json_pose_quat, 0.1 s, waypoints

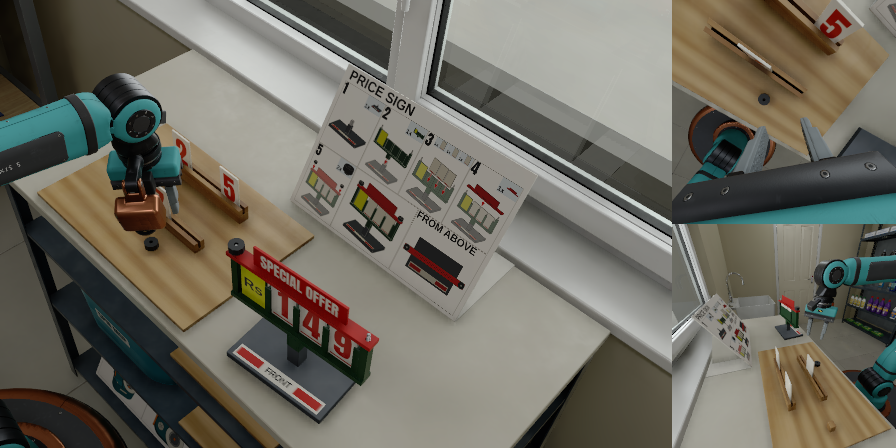R 470 -70 1013, 11 -3 -99, 70 -71 9, 46. Camera -49 -855 1954, 54 42 -73, 66 -75 6
{"arm": {"position": [0.470, -0.070, 1.013], "rotation": [0.033, 0.922, 0.383, 0.045], "gripper": 0.046}}

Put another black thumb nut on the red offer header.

{"arm": {"position": [0.468, -0.032, 0.956], "rotation": [0.002, 0.876, 0.483, 0.006]}}
